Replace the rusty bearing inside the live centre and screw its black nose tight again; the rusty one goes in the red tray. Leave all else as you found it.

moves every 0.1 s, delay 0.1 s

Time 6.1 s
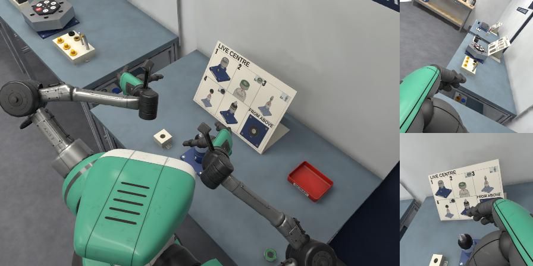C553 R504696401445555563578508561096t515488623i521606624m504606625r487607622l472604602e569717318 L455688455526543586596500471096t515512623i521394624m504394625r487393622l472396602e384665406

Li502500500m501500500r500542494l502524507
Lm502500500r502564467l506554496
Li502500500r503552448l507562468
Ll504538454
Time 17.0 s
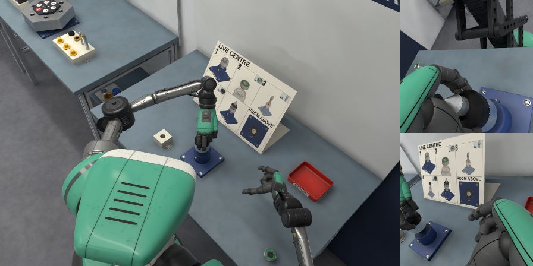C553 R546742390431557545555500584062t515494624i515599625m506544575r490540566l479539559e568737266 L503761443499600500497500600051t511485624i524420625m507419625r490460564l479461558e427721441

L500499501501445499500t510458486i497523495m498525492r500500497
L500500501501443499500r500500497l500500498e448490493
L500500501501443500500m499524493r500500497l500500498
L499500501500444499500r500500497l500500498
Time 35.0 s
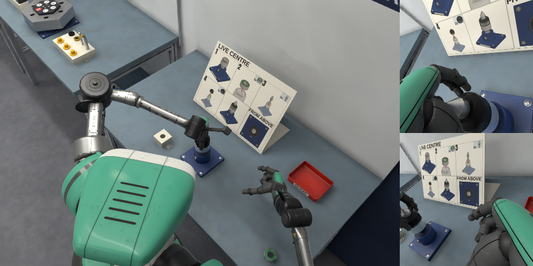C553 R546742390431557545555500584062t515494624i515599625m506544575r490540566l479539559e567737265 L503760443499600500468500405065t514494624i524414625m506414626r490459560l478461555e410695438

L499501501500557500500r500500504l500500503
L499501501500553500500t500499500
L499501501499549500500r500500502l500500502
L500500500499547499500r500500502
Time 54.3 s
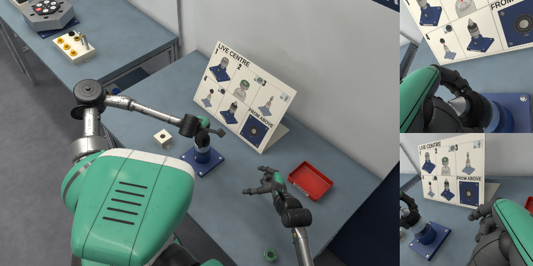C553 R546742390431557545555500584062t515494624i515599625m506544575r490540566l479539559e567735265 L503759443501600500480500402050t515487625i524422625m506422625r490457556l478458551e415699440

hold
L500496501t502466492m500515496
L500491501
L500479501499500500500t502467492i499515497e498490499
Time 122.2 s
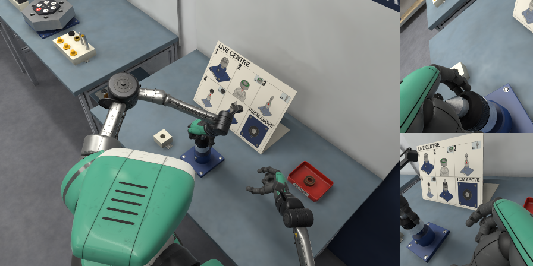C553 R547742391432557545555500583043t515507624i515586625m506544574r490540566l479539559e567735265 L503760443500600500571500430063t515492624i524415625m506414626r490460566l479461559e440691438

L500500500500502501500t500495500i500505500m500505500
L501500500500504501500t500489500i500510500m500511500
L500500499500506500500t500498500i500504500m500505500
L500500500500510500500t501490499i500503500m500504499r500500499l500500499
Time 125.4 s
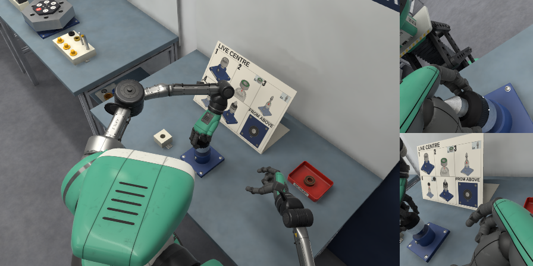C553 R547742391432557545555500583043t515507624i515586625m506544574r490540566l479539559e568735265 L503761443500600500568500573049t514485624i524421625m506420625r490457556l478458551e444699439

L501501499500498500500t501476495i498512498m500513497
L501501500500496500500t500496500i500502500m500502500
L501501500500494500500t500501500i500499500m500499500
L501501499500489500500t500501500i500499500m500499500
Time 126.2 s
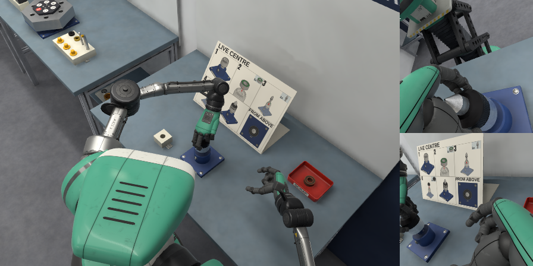C553 R547742391432557545555500583043t515507624i515586625m506544574r490540566l479539559e568735265 L503761443500600501527499596057t514488624i525416625m506416625r490457556l478458551e434701441

L500499500499442499500t501503500m500497500r500503505l501502506e448499500
L500499500499441499500t501499500i499500500m500502500r500502506l500501504
L499499500500441500500i500503500m500504500r500500504l500500503
L499500499500442499500r500500504l500500502
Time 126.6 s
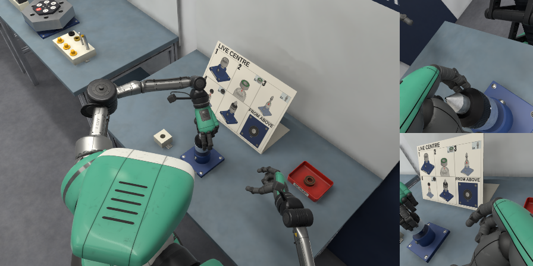C553 R547742391432557545555500583043t515507624i515586625m506544574r490540566l479539559e568735265 L504761444499600501448499586066t515493624i524412625m506412626r490460562l478460556e414701440

L499499499500445499500t500499500e454502488
L500499499499447499500i500501500r500500502l501501503
L500499499499450499500l501500501
L500500499500453499500l501500501
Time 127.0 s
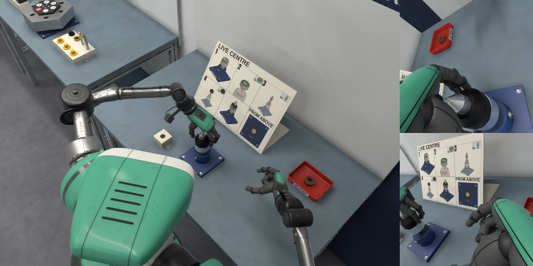C553 R547742391432557545555500583043t515507624i515586625m506544574r490540566l479539559e567735265 L503761443499600500404499526062t515492624i524414625m506414626r490460565l479461559e398702435

L500500499501455499500
L500499499501455499500l500501501
L500499500500454499500
L501499500500450500500e519491508
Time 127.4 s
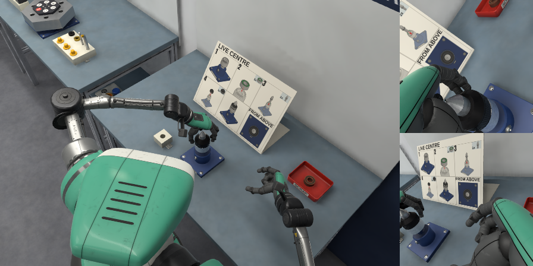C553 R547742391432557545555500583043t515507624i515586625m506544574r490540566l479539559e567735265 L503761443500600500407500464062t515492624i524415625m506414626r490459566l479461560e396703434

L501500500501445500500
L501499500501443500500e546481514
L501499499501442500500
L500499500501442501500e562482509
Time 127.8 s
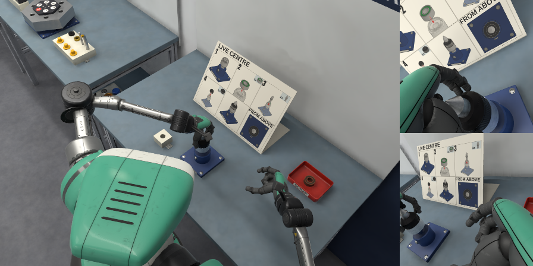C553 R547742391432557545555500583043t515507624i515586625m506544574r490540566l479539559e567734265 L503760443501600499457500410062t515492624i524415625m506414626r490459566l479461560e411696439

L500500499500442501500
L500499500500456501500
L500500499500477502500
hold
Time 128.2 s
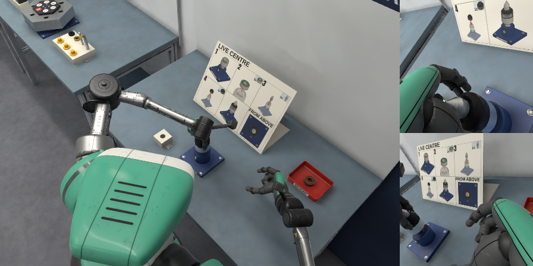C553 R547743391432557545555500583043t515507624i515586625m506544574r490540566l479539559e567734265 L504761443501600500524500403062t515492624i524415625m506414626r490459566l479461560e429694440

hold
hold
hold
L500500500500502500500t500496500i500503500m500503500e498497500
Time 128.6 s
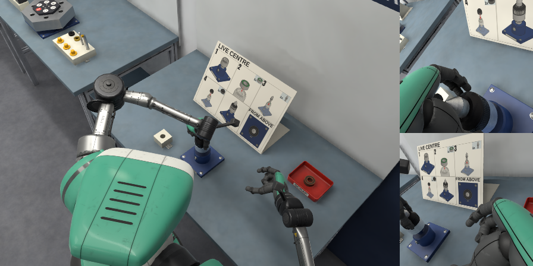C553 R547742391432557545555500583043t515507624i515586625m506544574r490540566l479539559e567734265 L503761443500600500526500403062t515492624i524415625m506414626r490459566l479461560e429694440

L499500500500504500500t500491500i500509500m500509500e497495500
L499500500500505500500t500498500i500501500m500502500e495498500
L500498500500509500500t501489499i499504500m500504499r500500499l500500499
L500500501500527500500t501474496i499509499m500509497r500500497l501500497
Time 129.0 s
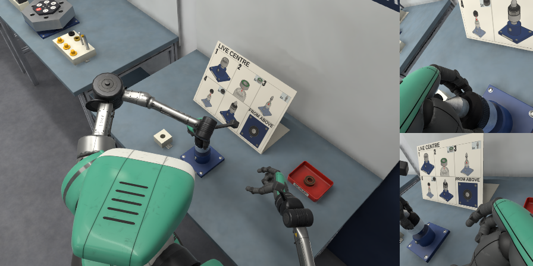C553 R547742391432557545555500583043t515507624i515586625m506544574r490540566l479539559e568735265 L504761443500600500518500402055t516488624i524419625m506419625r490459566l479461560e427693440

L499500501500546500500t503460489i498518497m500517495
L498500502500556500500t503459488i499518497m500518495r500500497e442512493
L498500502500558500500t503456486i498521496m500521495r500500497l501500497
L499500503500557500500t501456486
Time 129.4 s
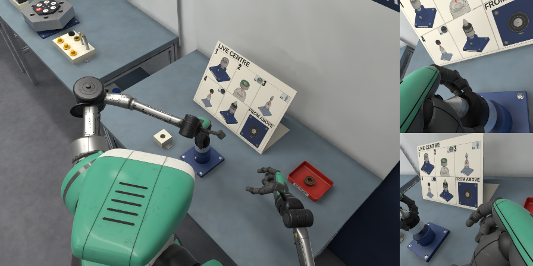C553 R547742390432557545555500583043t515507624i515586625m506544574r490540566l479539559e568735265 L504761442499600499450499413049t518486624i524422625m506421625r491460562l479461556e408697438

L499501503500555500500m500520494r499500497
L499501503500551499500r499500497l500500498
L499501503500548499500t499457486i498519496m500519494l500500498
L499501504500546499500t498459487i498518496m500518495r500499497e494502498
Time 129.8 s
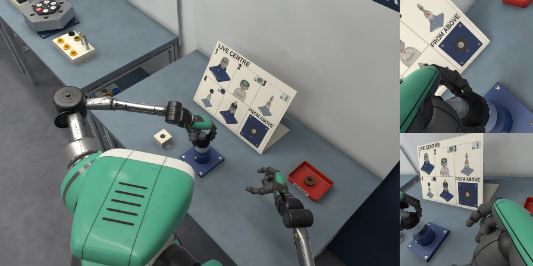C553 R547742390432557545555500583043t515507624i515586625m506544574r490540566l479539559e568735265 L503760442499600500405499469049t518486625i524422625m506421625r490460559l479461553e396703434

L499501504500545500500t498461488m500517495l500499498e504497502
L500501504500545500500e513498505
L500501504499548500500t497462489i498518497r500499499e520502508
L500501504499552499500r500498499l500499499e529501511
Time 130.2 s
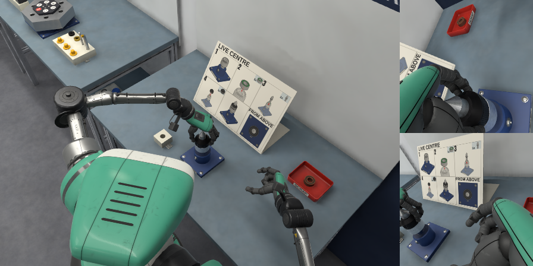C553 R547742390432557545555500583043t515507624i515586625m506544574r490540566l479539559e568735265 L503760442499600501405499532049t518485625i525421625m506421625r490459557l479460552e400703436

L501501504499550499500
L502500504500543499500
L502500503500536500500
L502500503500533500500
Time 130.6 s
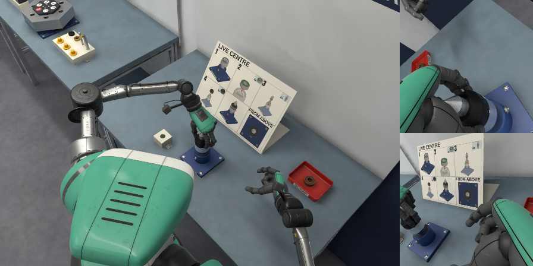C553 R547742390432557545555500583043t515507624i515586625m506544574r490540566l479539559e568735265 L503761442500600500441500581050t518485625i525421625m506420625r490457556l478459551e412703440

L502500503500533500500t497461488i497520496m500519495l500499500e534497505
L502500502500533500500
L502500502500529501500t495460487i498521496m500520495
L502500502500521501500
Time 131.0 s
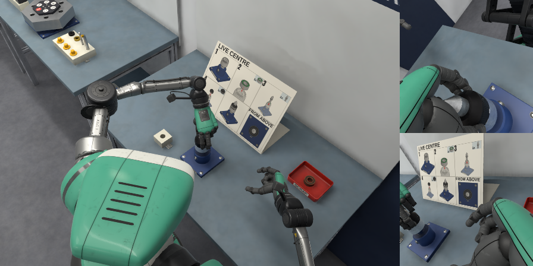C553 R547742391432557545555500583043t515507624i515586625m506544574r490540566l479539559e568735265 L503761443500600500480500598049t521484624i524420625m505420625r490457556l478458551e424702441

L502500501500515500500
L499500500500495500500t493460486i498523495m501520494
hold
hold
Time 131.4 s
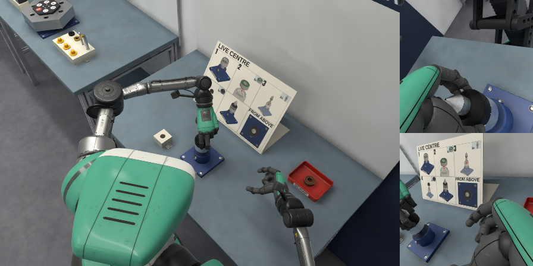C553 R547742391432557545555500583043t515507624i515586625m506544574r490540566l479539559e568735265 L503761443500600500480500598049t516484624i524420625m505420625r490457556l478458551e424703441

hold
hold
L500500500500509500500
L500500500500518500500t497461488i498522496
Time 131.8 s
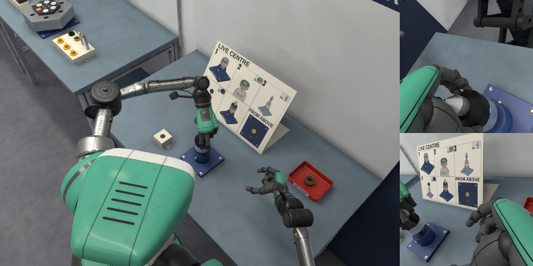C553 R547742391432557545555500583043t515507624i515586625m506544574r490540566l479539559e568735265 L503761443500600500484500599049t516484624i524420625m505421625r490457556l478458551e425703442

L500500500500523500500e519497499
L499500500501522500500t494462488m502519495
L498500500501515501500
L497500500500508501500
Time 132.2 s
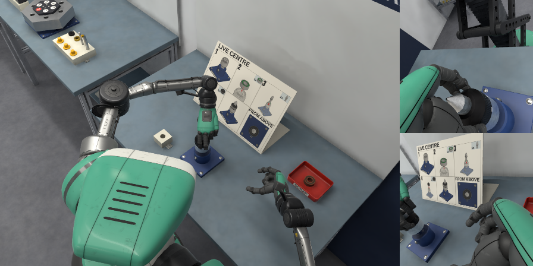C553 R547743391432557545555500583043t515507624i515586625m506544574r490540566l479539559e568735265 L504761443500600500508500600049t522485624i523419626m504423625r490457556l478458551e432702441

Lt487461488i499522496m503516496
hold
Lt494470493i499517498m501513497
L498499500t496490499i500506500m500505499
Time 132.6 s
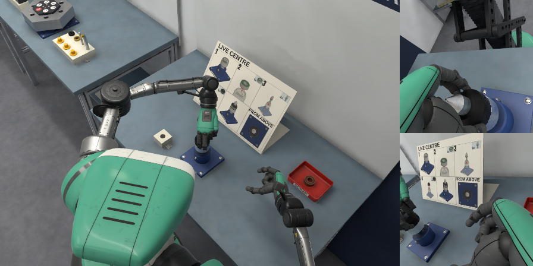C553 R547742391432557545555500583043t515507624i515586625m506544574r490540566l479539559e568735265 L504761443500600500509500600049t522485624i523420626m504421626r490457556l478458551e432702441

L498498500t501501500i500499500m499500500
L498494500t500501500i500499500m500499500
L498488500500500500500t500502500i500498500m500499500
L499476500500492500500t500502500i500498500m500499500
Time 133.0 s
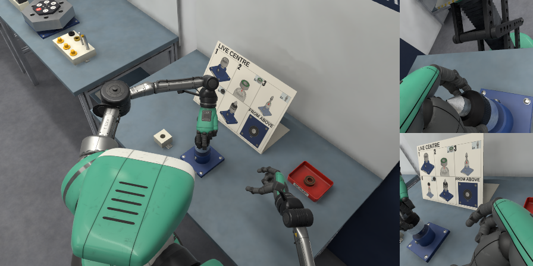C553 R547742391432557545555500583043t515507624i515586625m506544574r490540566l479539559e568735265 L503759443500600500510500600054t522487625i523417626m503419626r490457556l478458551e432702441

L500467501501484499500t499506499i500494499m501496499r500501501l500501501
L501463505503474497500t496510500i501489500m502490500r500501502e473485498
L502464509505467493500t495514500i501486500m502485500r500502506l501502505
L505471517509464488500t495511500i500489500r500501504l501501504
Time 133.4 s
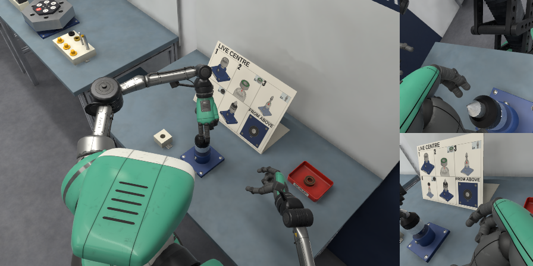C553 R547743391432557545555500584043t515507624i515586625m506544574r490540566l479539559e568735265 L504745445504600504477497597074t519497625i524406626m505410626r490459558l478460553e422697441

L507479523512465482500i500496500r500503504
L508484528514466478500t498502500i500501500m501498500r500502503l501501503
L509486530514467475500r500501503
L510487531513469472500l500501503
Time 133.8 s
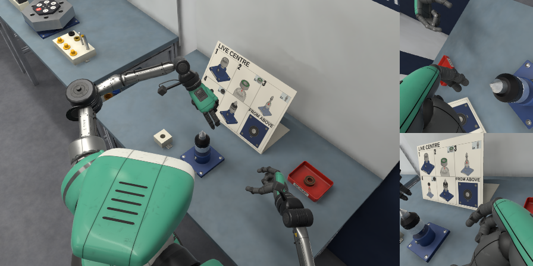C553 R547742391432557545555500583043t515507624i515586625m506544574r490540566l479539559e568735265 L508737457523593528432494573085t516503624i524403626m506403626r490461563l479461557e404699437

L510488531511470470500r500499502
L509489530510473469500
L508490527508476469500l500499501
L506493521506483475500r500500501
